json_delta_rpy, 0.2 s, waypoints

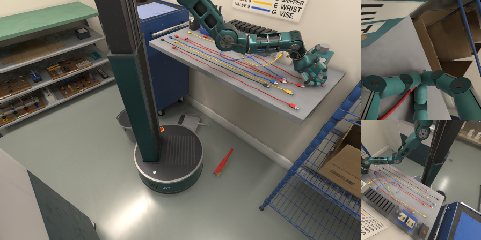R 741 -73 899, 67 -43 -60, -22 -89 40, 3, tips 0 -9 149, 7 4 152, -11 6 150. Base. Camera 162 -794 1391, -5 69 -72, 100 4 -3

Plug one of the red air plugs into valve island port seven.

{"arm": {"position": {"x": -1.5, "y": 0.4, "z": -7.1}, "rotation": {"roll": 0.3, "pitch": 0.7, "yaw": 0.1}, "grip": 0.08, "thumb": {"thumb_x": 0.0, "thumb_y": 21.2, "thumb_z": -14.8}, "index": {"index_x": 1.4, "index_y": 0.8, "index_z": 0.7}, "middle": {"middle_x": 30.0, "middle_y": -17.4, "middle_z": -25.9}}}
